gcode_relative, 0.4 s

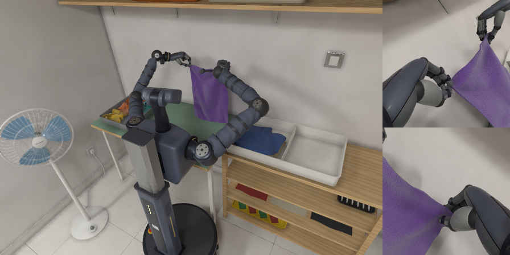R 629 -27 1227, 58 21 -79, 75 26 61, 0, tips 15 39 125, 22 53 126, 3 50 127, -13 47 122, -27 49 109. L 634 221 1233, 39 -48 -78, -50 60 -62, 0, tips 15 -43 122, 23 -55 125, 6 -50 123, -10 -43 56, -22 -42 51. Base. Camera -640 -687 1880, 64 48 -60, 54 -84 -9

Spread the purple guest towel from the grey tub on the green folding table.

T1 G91 G1 X37.3 Y8.8 Z-22.1 A0.5 B-2.3 C-1.8 S0.2
T2 G91 G1 X38.3 Y9.3 Z-7.4 A-1.8 B-2.0 C3.0 S0.0
